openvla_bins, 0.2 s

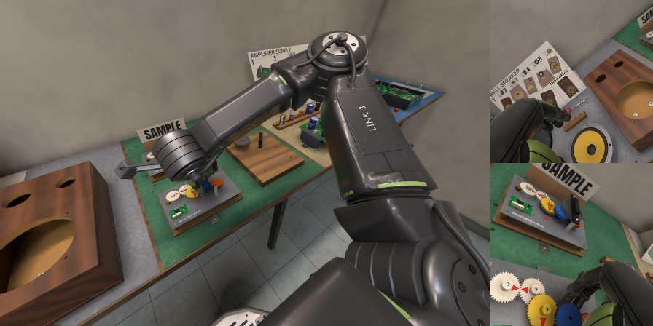R -117 61 483, 7 72 69, -17 -68 72, 30, tips 15 25 124, 24 70 125, 6 71 125, -11 43 56, -22 42 51. L -414 112 -5, 0 74 67, 55 56 -62, 96, tips 15 12 123, 21 -106 124, 4 -106 125, -13 -107 122, -28 -104 102. Base. Head -33 42. Camera 433, 0 -74 -67

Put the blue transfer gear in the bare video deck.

128 132 131 128 128 128 42 128 128 128 128 128 128 128 128 128 128 128 128 128 128 128 128 128 128 128 128 128 255 128 128 128 128 128 128 128 128 128 128 128 128 128 128 128 128 128 128 128 128
